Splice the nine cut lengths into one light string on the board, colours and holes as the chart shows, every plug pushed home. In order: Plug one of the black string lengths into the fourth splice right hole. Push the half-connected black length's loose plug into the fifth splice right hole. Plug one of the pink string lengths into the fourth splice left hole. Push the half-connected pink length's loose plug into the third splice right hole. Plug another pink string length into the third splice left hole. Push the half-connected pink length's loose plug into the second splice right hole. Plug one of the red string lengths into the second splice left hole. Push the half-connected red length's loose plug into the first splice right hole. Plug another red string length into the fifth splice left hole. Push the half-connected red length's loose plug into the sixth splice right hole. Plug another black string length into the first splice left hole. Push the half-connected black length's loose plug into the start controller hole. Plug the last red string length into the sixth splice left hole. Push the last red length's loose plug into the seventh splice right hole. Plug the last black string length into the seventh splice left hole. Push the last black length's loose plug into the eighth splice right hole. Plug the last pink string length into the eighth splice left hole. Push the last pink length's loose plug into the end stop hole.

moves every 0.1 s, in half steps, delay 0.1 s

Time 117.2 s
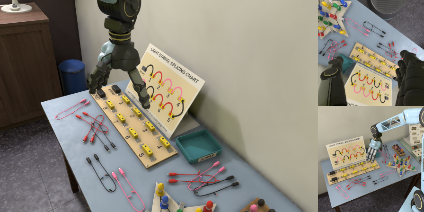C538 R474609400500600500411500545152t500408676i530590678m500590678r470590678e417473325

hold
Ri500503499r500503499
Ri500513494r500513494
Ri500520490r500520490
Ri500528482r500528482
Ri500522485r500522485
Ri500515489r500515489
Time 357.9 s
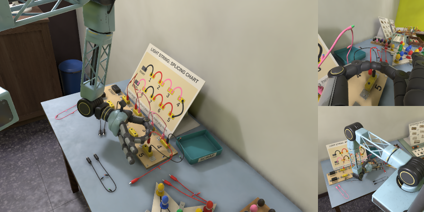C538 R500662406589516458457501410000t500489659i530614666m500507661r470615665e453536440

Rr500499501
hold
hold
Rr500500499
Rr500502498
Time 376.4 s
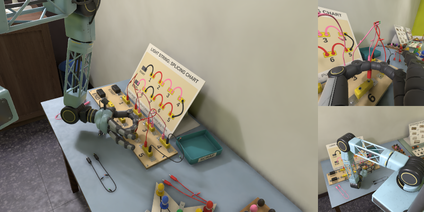C538 R487665424598502482482502402000t500489659i530595676m500506661r470594676e435550450

hold
hold
hold
R500502500
R500504500
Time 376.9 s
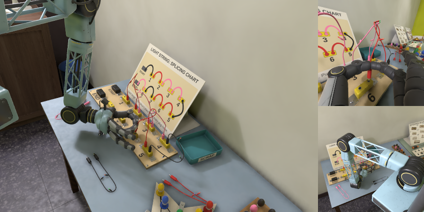C538 R487666424598502482482502402000t500489659i530595676m500506661r470594676e435550450

R500506500
R502506500
R506506499
R506506499
R504506499
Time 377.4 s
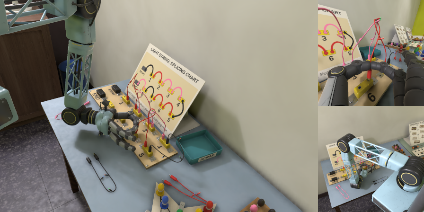C538 R488667424598502482481502402000t500489659i530595676m500505661r470594676e435551450

R502506500i500499500m500474480r500500501
R500504502t500514490i500498501m500478484r500499501e509506496
R497504503t500512492i500500499m500481487r500501500e504502499
R491504504t500510494i500505498m500484490r500504498e498504500
R487502505t500508495i500510495m500487492r500509496e494504501
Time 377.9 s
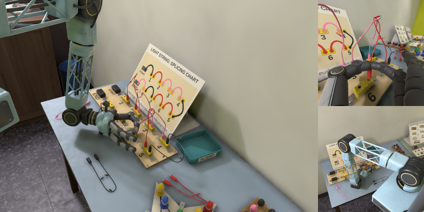C538 R488668424598502482482502402000t500489659i530594677m500506661r470594676e436552449

R487504505t500506496i500512494m500490494r500512494e491502504
R488506503i500511494m500489493r500511494e491506504
R490506502t500507495i500509495r500508495
R495508503t500508495m500488492r500506496
R498512500i500503498
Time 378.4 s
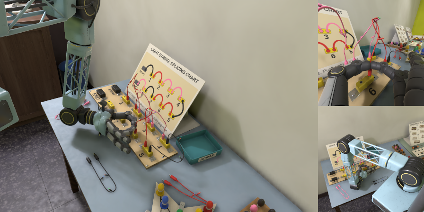C538 R485669425598502482482502402000t500488659i530609669m500506662r470609669e434553450

R498514500
R500514500t500506497i500501499m500491495
R500512500t500505497i500503498m500493496r500503498
R500512498i500504497r500504497
R500514498i500504497r500504497
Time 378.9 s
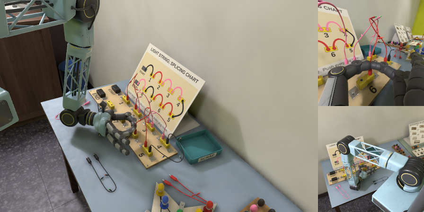C538 R485670425598502482482502402000t500488659i530612667m500506662r470612667e434555450

R500516498i500503498r500503498
R500500500i500502498
Rm500492495r500502499
Rr500501500
Rt500506496i500500501m500491494r500499501
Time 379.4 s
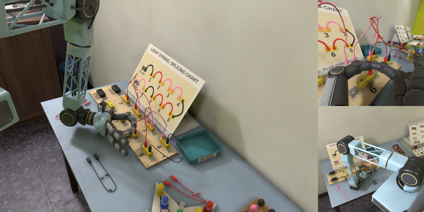C538 R485670425598502482482502402000t500488659i530616664m500506662r470617663e433554450

Rt500507496i500499501m500490494r500499501
Ri500497502m500489493r500501499
R500500500t500508495i500499501r500500499
Ri500498501m500488492r500500499
Rm500487492r500497502
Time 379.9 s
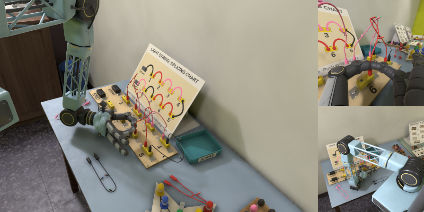C538 R485670425598502482482502402000t500488659i530615665m500506662r470616664e433554450

Rt500509494i500499501m500486491r500495503
R500500500i500498501r500495504
Ri500497502m500485490r500496503
Rt500510494i500499501m500484490r500497502
Rt500511493i500498501m500484489r500497502
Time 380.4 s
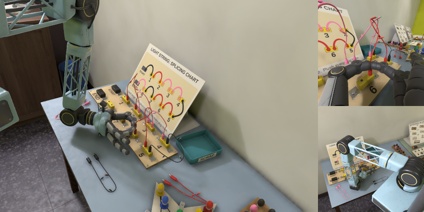C538 R485670425598502482482502402000t500488659i530611668m500506662r470611667e433554450

hold
Rt500506495i500500499m500490492r500503498
Rt500497498i500510493m500503497r500511492
Rt500491499i500514490m500512499r500514489
Rt500490499i500512490m500513499r500512491
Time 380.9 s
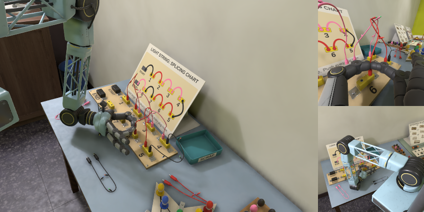C538 R485670425598502482482502402000t500487658i530616664m500508660r470615665e433554450

Rt500491500r500507494
Rt500496500m500505500
Ri500505496
Ri500505496
Rr500503497
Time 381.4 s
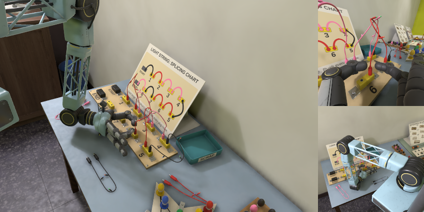C538 R485670425598502482482502402018t500479658i530621660m500520660r470620661e433554450

Rr500503497
R496500499r500503497
R492498500r500503497
R484492501r500503497
R478484503r500503497
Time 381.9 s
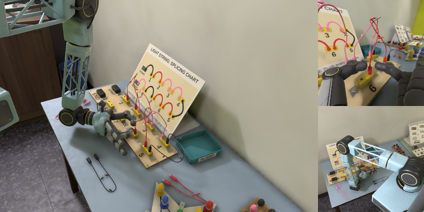C538 R484669425598502482482502402018t500478658i530625657m500520660r470617663e433554450

R475472505
R473460506r500505496
R474450504
R477446505e460448513
R486464503r500505496e456460514
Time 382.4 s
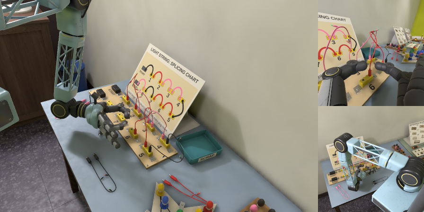C538 R477659427598503482482502402018t500478658i530625657m500520660r470619662e429546452

Rr500505496
hold
hold
R496460501525502503500t500502500m500499500
R492420502550504506500t500501500e522390481
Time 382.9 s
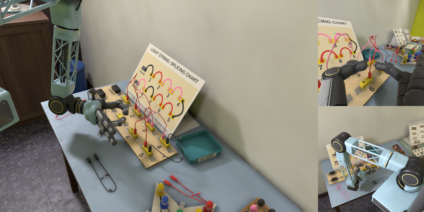C538 R475653427598504482481509402017t500479658i530625657m500520660r470623659e423536454

R492404502559508506500t500504498i500498502m500493497r500499500e525368472
R492408502559510506500t500501500i500500499m500498500r500502498e521372465
R491408504558510504500t500503499i500499501m500495498r500501499e519374457
R492410502556512504500t500500501i500501499m500501502r500505496e514378452
R495416503554514505500i500504497e511382446
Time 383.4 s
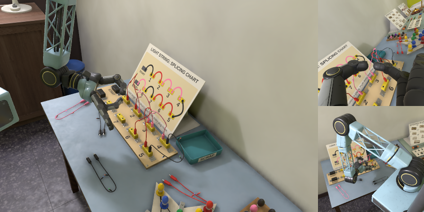C538 R473631428596519481474554420010t500481657i530622660m500515659r470620661e428508446

R493422504556516504500i500502498r500504496e510392443
R491440504556518504500e511410445
R489456504556520504500r500501499e508428451
R489474504554522505500e510446459
R489488504554522505500e509460467
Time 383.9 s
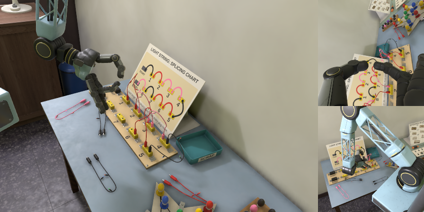C538 R470615429592534480461585464012t500481658i530624657m500516660r470625657e431480431

R489496504554524505500e510470471
R487498505552526505500e511472473
R487498505552528505500e510472471
R488498503550528506500e512474471
R486498503550530504500e510474471
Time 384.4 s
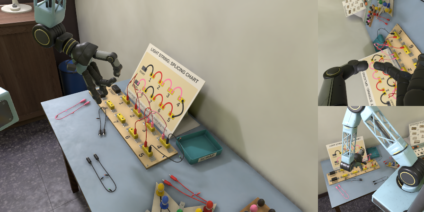C538 R467614430585548479456588520012t500481658i530624657m500516660r470625657e434471423

R488498503550532504500
R487498505548534506500
R489498504548534506500
R489498504546536504500
R487498505544538505500
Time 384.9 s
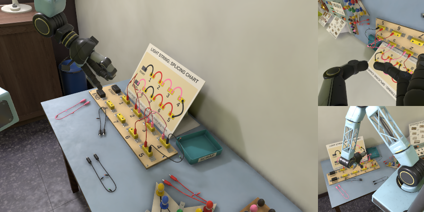C538 R463614431577560479468565569012t500481658i530624657m500516660r470625657e436464415

R487498505544540505500e512480471
R488498503544540505500
R488498503542542505500
R487500505540542504500
R487498507538544504500
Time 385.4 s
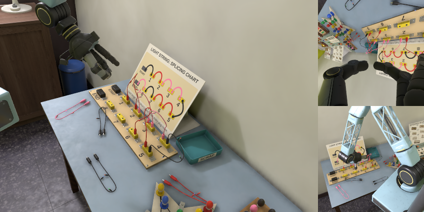C538 R459613432566572478500530596012t500481658i530624657m500516660r470625657e437458408

R489498504538546504500e509484474
R488498503536546505500
R488500503536548505500
R487500505534548505500
R489502504532548505500
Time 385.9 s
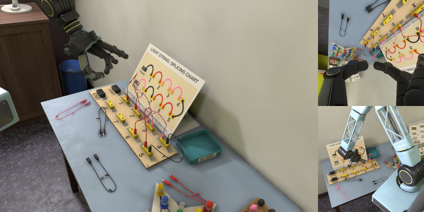C538 R455614434554581478542497591012t500481658i530624657m500516660r470625657e438454402

R491516504529550504500e514502491
R491534504528552504500
R491560504526550505500
R491580504526550505500
R493594504523552503500e537562547
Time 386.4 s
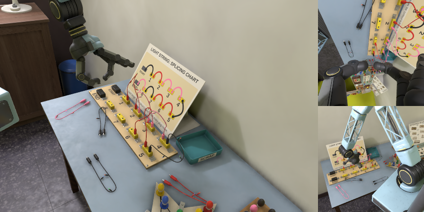C538 R452624435541589478579478557012t500481658i530624657m500516660r470625657e441456402

R495602503521552504500e539572549
R494608501521552504500e535576550
R492608502519552504500e531578549
R492606502517548503500e528580545
R495602503515542503500e525580542
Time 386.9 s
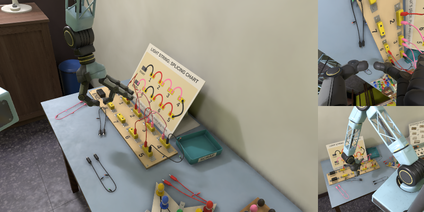C538 R450652436527594477596474507012t500481658i530624657m500516660r470625657e451476416

R496596501511534502500e521576539
R496586501509524502500e513572534
R498554500506512501500
R500516500
R500498498502500500500
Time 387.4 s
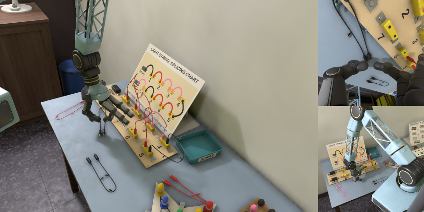C538 R449673436520595478595476482012t500481658i530624657m500516660r470625657e456496426

hold
hold
hold
hold
R503524514498498500500
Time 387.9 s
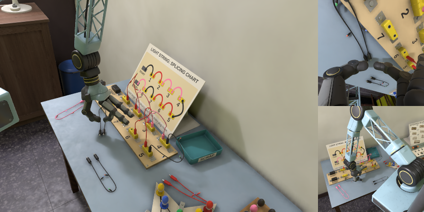C538 R449673436520596479595476482012t500481658i530624657m500516660r470625657e455496426

R505548523
R504554520498498502500e512554518
R502546510e509544514
R502534502e499532515
R500526502e496522511
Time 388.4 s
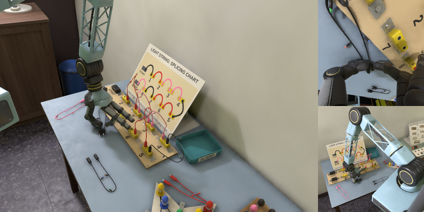C538 R450685440519595477596477483012t500481658i530624657m500516660r470625657e457508431

R498514500e501512504
hold
Rt500497502
Rt500497503
Rt500498503m500499500
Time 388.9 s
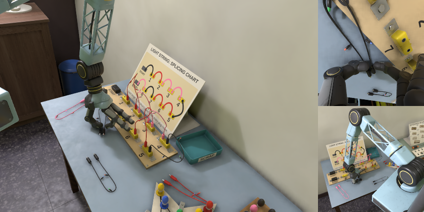C538 R449686440519596478596478484010t500483656i530624657m500516660r470625657e458508430

R502506500t500502502m500496500
R502504500t500503502m500495500
Rt500503502m500495500
R504502499t500503501m500495500
Rt500503501m500495500
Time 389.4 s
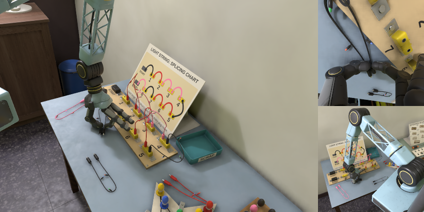C538 R449686440519596478596478484002t500486657i530624657m500512660r470625657e458508430

Rt500503501m500495500
Rt500503501m500495500
R502502498500500498500t500504500m500494499
Rt500504500m500495499
Rt500504498i500499501m500491495r500498502
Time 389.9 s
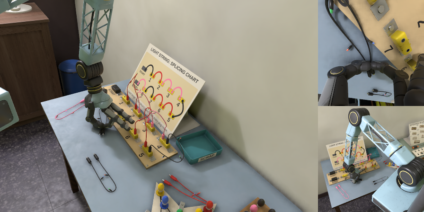C538 R449686440520596478596477484000t500489658i530624657m500507662r470625657e457508431

R502494498t500510493i500494505m500481487r500494505
R502484498t500516489i500493506m500472479r500493506
R500466500t500517488i500492506m500472477r500493506
R500450500i500492506r500492506
R500436500i500492506m500472478r500492506e504446471
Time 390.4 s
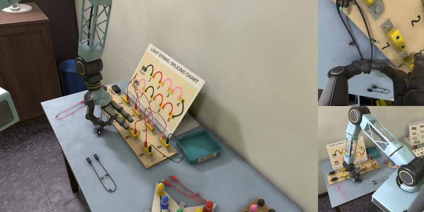C538 R450681440520596478596476483000t500489658i530617664m500507661r470618663e456505430

R500430498i500492505r500492506e505442466
R502448500i500492505r500492505e503456475
Ri500492505r500493505
R500500500i500492505r500496502
Ri500492505r500497502
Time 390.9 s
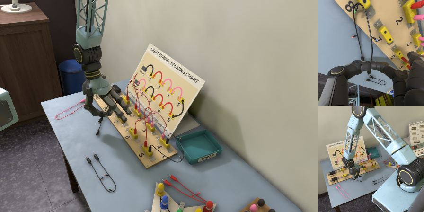C538 R450669440520596478596476484000t500489658i530604672m500507661r470607671e457493424

Ri500494503r500501499
hold
hold
Ri500498501
Ri500497501
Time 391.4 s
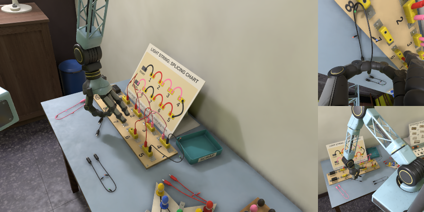C538 R450669440520595478596476484000t500489658i530598675m500507661r470603674e457493424

hold
hold
hold
hold
hold
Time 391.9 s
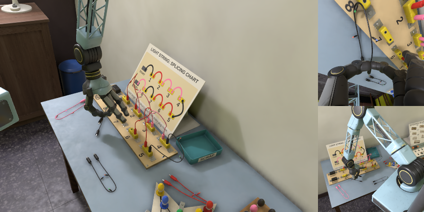C538 R450669440520595478596476484000t500489658i530594676m500507661r470603674e457493424

hold
hold
hold
hold
hold
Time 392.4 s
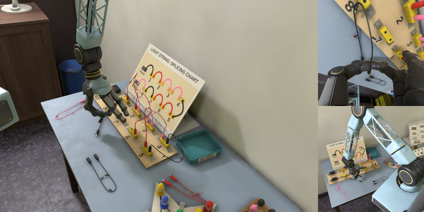C538 R450669440520595478596476484000t500489658i530594676m500507661r470603674e457493424

hold
R500452500
R500406500e495420450
R500384500e494408436
R500388498498498500500e492414434
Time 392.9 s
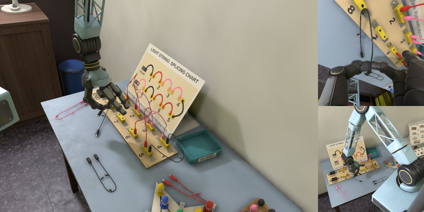C538 R450656440520596478596476484000t500489658i530594676m500507661r470603674e456484419

R497390503494490501500e489420437
R494390501492480502500e485426438
R492390502488468503500e480432443
R491392504484458501500e477440448
R489392504478452503500e473446451
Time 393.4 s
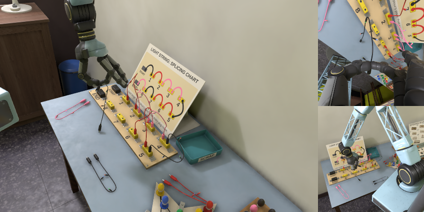C538 R449626440524594477597476503000t500489658i530595676m500507662r470603674e451462402

R487390505476450503500e470450453
R487390505476448503500e470452457
R487394505474448504500e471458461
R487408505473448506500
R485424507471450506500
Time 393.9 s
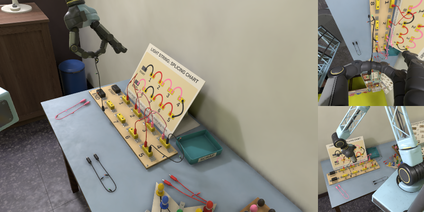C538 R445597442534590472584485552000t500490658i530595676m500507662r470603674e443448388

R485444507468450505500
R483466508469448507500e501506512
R482484510467448507500e509518525
R481496508467450507500e510524535
R480502510467452507500e508526537
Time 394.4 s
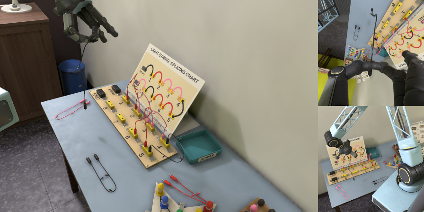C538 R441586443543584466549510587000t500490657i530595676m500507662r470603674e440446388

R479502509465452510500e508528537
R481502508463452510500e508528537
R481502508463454510500e506530540
R479500509463454510500e506530540
R481500508463456510500e504530538
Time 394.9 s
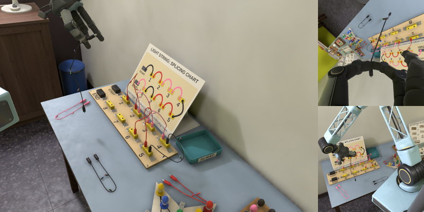C538 R436586446551576461505543590000t500490657i530595676m500507662r470603674e443454398

R483502508461456510500e502532538
R481502508459458511500e501534541
R479502509459458511500e501534541
R479502509460460513500e500534539
R481502506458462513500e500536537
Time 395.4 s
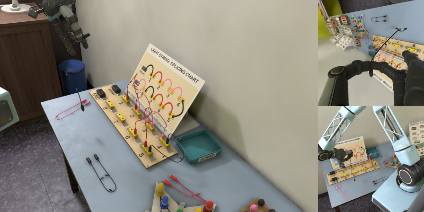C538 R431586448561567457462572558000t500490657i530595676m500507661r470603674e444464410

R483502508456462514500e498536537
R481502508456462514500e477522538
R481502508456464514500e459508535
R479500509454466514500e444500535
R481500508454466514500e439498531
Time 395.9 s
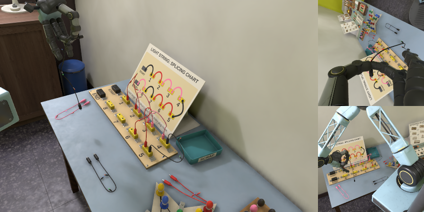C538 R426587450567558454441579513000t500490657i530595676m500507661r470603674e440469418

R481500508454468514500e443500529
R481502506452468516500e445502528
R483508508452470516500e443506531
R483516508452472516500e448514534
R485526507450472517500e447524538
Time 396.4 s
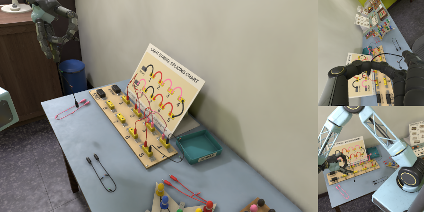C538 R422588452573547451433563460000t500490657i530595676m500507661r470603674e424470426

R487536505450474517500e445530540
R487546505448476517500e448540542
R487552505448476517500e446544542
R487554505449478519500e444548543
R487554505451480519500e453552541
